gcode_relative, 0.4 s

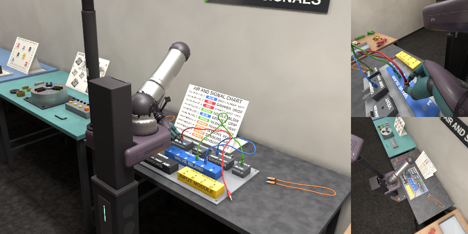R 341 27 937, 45 -64 -62, -81 -59 1, 1, tips 16 36 124, 16 59 126, 7 45 63, -10 43 56, -22 42 51. Base. Camera -824 -984 1726, 68 61 -40, 68 -74 2

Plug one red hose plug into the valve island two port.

G91 G1 X-0.5 Y-0.1 Z-25.2 A0.0 B0.0 C0.0 S0.0
